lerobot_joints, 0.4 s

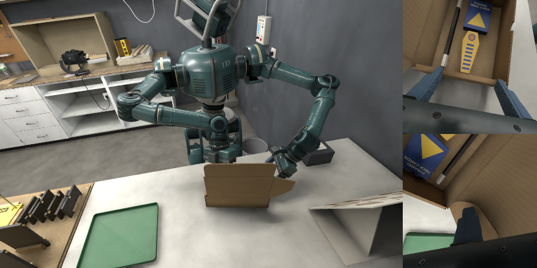R joints 95 21 -106 102 -114 78 -47, 502 -57 164, 42 -9 -90, 67 70 25, 0. L joints 75 47 -95 90 -67 59 -71, 461 143 91, -11 -54 -83, -98 21 0, 88. Torso joints 479. Base. Camera 926 -128 711, -79 4 -61, 13 99 -10
{"right_j1.pos": 95.1, "right_j2.pos": 20.9, "right_j3.pos": -105.6, "right_j4.pos": 101.9, "right_j5.pos": -114.3, "right_j6.pos": 77.8, "right_j7.pos": -46.9, "right_grip.pos": 0, "left_j1.pos": 75.5, "left_j2.pos": 47.4, "left_j3.pos": -94.8, "left_j4.pos": 90.0, "left_j5.pos": -67.3, "left_j6.pos": 59.5, "left_j7.pos": -70.7, "left_grip.pos": 80, "t1.pos": 479.0, "forward.pos": 0.0, "left.pos": 0.0, "turn_left.pos": 0.0}

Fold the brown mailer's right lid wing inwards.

{"right_j1.pos": 95.7, "right_j2.pos": 35.4, "right_j3.pos": -105.7, "right_j4.pos": 117.4, "right_j5.pos": -113.3, "right_j6.pos": 74.0, "right_j7.pos": -45.0, "right_grip.pos": 0, "left_j1.pos": 74.8, "left_j2.pos": 46.6, "left_j3.pos": -95.8, "left_j4.pos": 89.3, "left_j5.pos": -68.8, "left_j6.pos": 58.7, "left_j7.pos": -70.5, "left_grip.pos": 81, "t1.pos": 475.2, "forward.pos": -0.2, "left.pos": 0.0, "turn_left.pos": 0.0}
